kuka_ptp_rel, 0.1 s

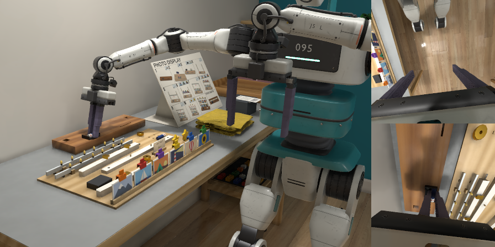R joints 107 105 -121 76 -83 62 149, 301 -698 49, 25 0 -97, 0 100 0, 13. L joints 103 11 -86 85 102 -98 76, 440 -5 262, 0 0 -100, 0 100 0, 128. Torso joints 342. Base. Camera 1330 347 574, -81 -50 -31, -54 84 3

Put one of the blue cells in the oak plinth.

R: GRIP(22.8)
